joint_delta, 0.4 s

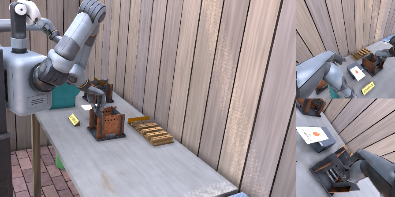R joints 152 47 -140 144 -107 53 -60, 366 -160 142, 2 -22 -97, 99 -14 5, 0, tips 17 42 123, 24 56 125, 6 53 123, -13 50 121. L joints -31 106 56 132 133 -52 21, 418 165 331, -21 -41 -89, -86 51 -4, 96, tips 17 13 122, 29 -106 123, 6 -107 125, -18 -107 121. Torso joints 660. Camera -645 -1295 751, 74 59 -33, 65 -75 10

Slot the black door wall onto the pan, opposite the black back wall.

R415471528490433535569500t505536479i498476489m500491496r500495498 L500502500498502500499500
